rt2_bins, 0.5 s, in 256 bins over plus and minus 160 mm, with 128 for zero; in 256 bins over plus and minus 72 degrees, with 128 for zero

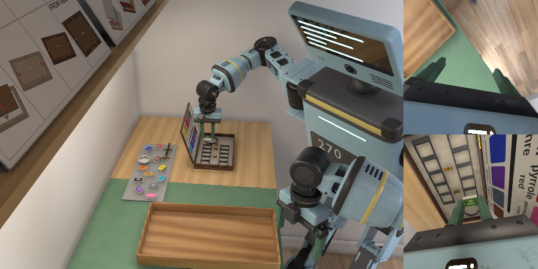R 211 -581 71, -3 -1 -100, 77 -63 -1, 31. L 470 168 243, 0 0 -100, 0 100 0, 110. Base. Camera 1054 619 949, -48 -71 -51, -83 56 1

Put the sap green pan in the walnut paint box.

0 126 128 108 128 128 128 255 128 128 128 128 128 128 0 128 128 128
